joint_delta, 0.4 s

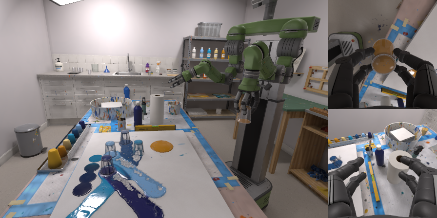R joints -9 -28 76 69 111 88 -71, 601 -278 347, 66 -56 -51, -64 -76 0, 72, tips 18 -44 146, 18 44 147, -18 44 147, -18 -44 146. L joints 11 19 66 31 113 156 -79, 585 301 315, 0 0 -100, 100 0 0, 36, tips 18 29 146, 18 -23 146, -18 -20 146, -18 25 146. Torso joints 783. Base. Camera 1323 757 559, -51 -80 -31, -85 53 3

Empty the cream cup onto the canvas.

R500501500499500500500500t500499500i500500500m500500500r500500500 L500502498500500499501485t500494499i500509498m500509498r500492498 B424398570
